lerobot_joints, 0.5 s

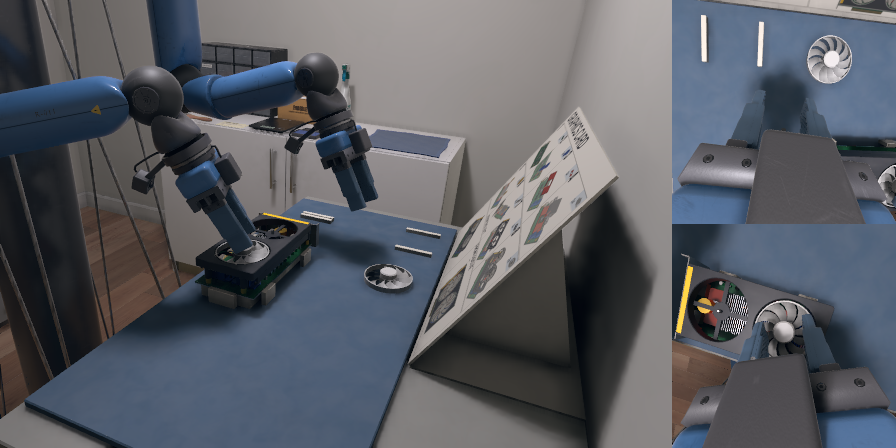R joints -30 -17 120 -2 -74 3, 391 -43 950, 44 22 -87, 45 -89 0, 42. L joints -7 -4 111 -1 -79 2, 508 165 962, 47 -5 -88, -9 -100 0, 44. Torso joints 802. Base. Camera 738 -577 1253, -32 86 -41, 93 37 6
{"right_j1.pos": -30.1, "right_j2.pos": -17.1, "right_j3.pos": 120.3, "right_j4.pos": -1.7, "right_j5.pos": -73.9, "right_j6.pos": 3.3, "right_grip.pos": 45, "left_j1.pos": -7.2, "left_j2.pos": -3.9, "left_j3.pos": 111.0, "left_j4.pos": -0.8, "left_j5.pos": -79.0, "left_j6.pos": 1.9, "left_grip.pos": 46, "t1.pos": 802.0, "forward.pos": 0.0, "left.pos": 0.0, "turn_left.pos": 0.0}

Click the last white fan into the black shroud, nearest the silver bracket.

{"right_j1.pos": -16.5, "right_j2.pos": -20.2, "right_j3.pos": 126.6, "right_j4.pos": -0.7, "right_j5.pos": -78.3, "right_j6.pos": 1.4, "right_grip.pos": 45, "left_j1.pos": -14.7, "left_j2.pos": 5.2, "left_j3.pos": 94.5, "left_j4.pos": -4.9, "left_j5.pos": -70.6, "left_j6.pos": 10.0, "left_grip.pos": 46, "t1.pos": 802.0, "forward.pos": 0.1, "left.pos": 0.0, "turn_left.pos": 0.0}
